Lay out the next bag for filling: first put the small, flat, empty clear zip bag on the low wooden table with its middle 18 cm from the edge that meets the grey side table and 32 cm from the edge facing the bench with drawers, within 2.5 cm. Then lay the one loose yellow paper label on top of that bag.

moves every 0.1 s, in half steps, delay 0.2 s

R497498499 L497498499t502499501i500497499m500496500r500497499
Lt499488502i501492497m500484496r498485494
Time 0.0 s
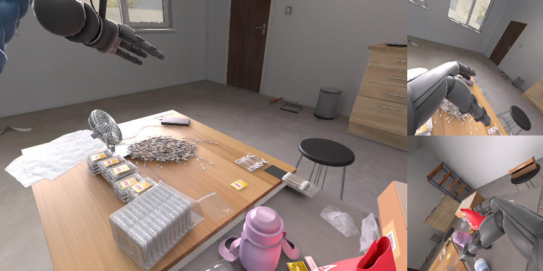C527 R485562264536515592591514462096t517487622i529606624m506607625r482607621e392597193 L468517399576549543550500413096t517513622i529394624m506393625r482393621e398469409

Lt498478503i501494497m500484495
Lt498463503i501494497m500484494r499485493
Lt500463499i501494497m500485493r499486491
Lt503462494m500485492r499486490
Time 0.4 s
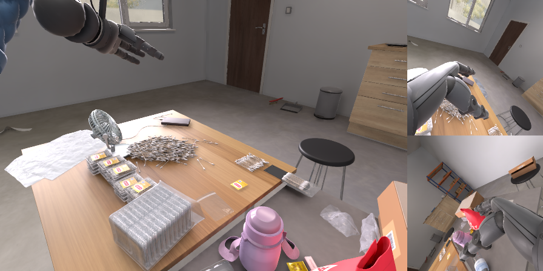C527 R485562263536516592591514462096t517487622i529606624m506607625r482607621e392597193 L468517399576549543550500413096t516498625i530390622m506379621r481380616e398469409

Lt505464489i501493497m500487492r499487490
Lt506468487i501494496m500490493r499491492
Lt506474486i501494496m500493495
Lt504483489i501493496m500495497
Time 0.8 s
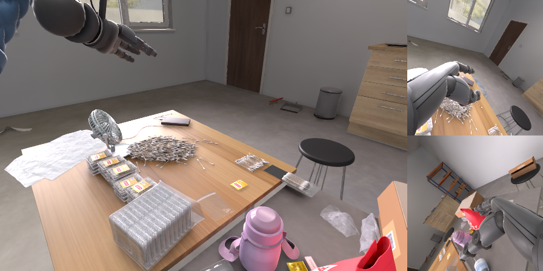C527 R485562264536516592591514462096t517487622i529606624m506607625r482607621e392597193 L468517399576549543550500413063t519452619i530384619m506361612r479363605e398469409

Li501489493m500496498
Li501490493m500496498
Lm500496497
Li501494496m500496497
